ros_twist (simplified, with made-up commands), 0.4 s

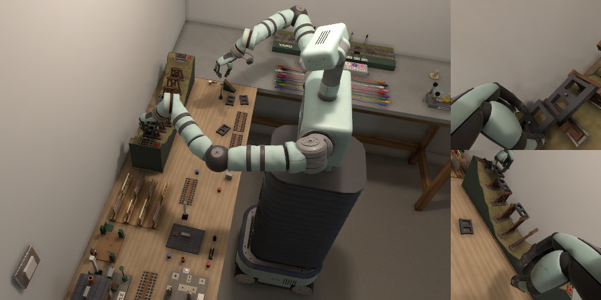R 429 -259 233, 0 0 -100, 97 25 0, 10, tips 13 28 105, 18 51 105, 4 51 105. L 661 79 175, 0 1 -100, -100 0 0, 22, tips 13 -15 104, 12 -62 105, 5 -38 53. Base. Camera 248 1134 1394, 6 -64 -76, -98 -18 7

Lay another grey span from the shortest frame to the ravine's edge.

right_twist: {linear: {x: 0.000, y: 0.000, z: 0.000}, angular: {x: 0.00, y: 0.00, z: 0.00}}
right_gripper: {position: 0.011}
right_thumb: {thumb_x: 0.000, thumb_y: 0.000, thumb_z: 0.000}
right_index: {index_x: 0.000, index_y: 0.000, index_z: 0.000}
right_middle: {middle_x: 0.000, middle_y: 0.000, middle_z: 0.000}
left_twist: {linear: {x: 0.000, y: 0.003, z: -0.011}, angular: {x: -0.03, y: 0.01, z: -0.02}}
left_gripper: {position: 0.007}
left_thumb: {thumb_x: 0.000, thumb_y: 0.000, thumb_z: 0.000}
left_index: {index_x: 0.000, index_y: 0.000, index_z: 0.000}
left_middle: {middle_x: 0.000, middle_y: 0.000, middle_z: 0.000}
cmd_vel: {linear: {x: 0.000, y: 0.000}, angular: {z: 0.000}}
